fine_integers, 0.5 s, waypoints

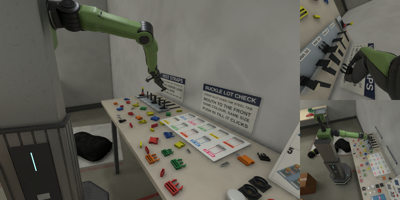R 319 -721 157, -8 -64 -76, 100 -3 -8, 18, tips 15 23 124, 16 68 125, 7 45 63, -10 43 55. Base. Camera -751 -320 439, 91 -25 -32, -26 -97 1
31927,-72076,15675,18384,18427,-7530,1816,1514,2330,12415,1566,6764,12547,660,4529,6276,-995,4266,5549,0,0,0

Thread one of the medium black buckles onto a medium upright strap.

31783,-72158,15620,18411,18442,-7562,326,1752,4735,11712,1878,4467,11744,663,4531,6268,-993,4270,5542,9,-6,1497
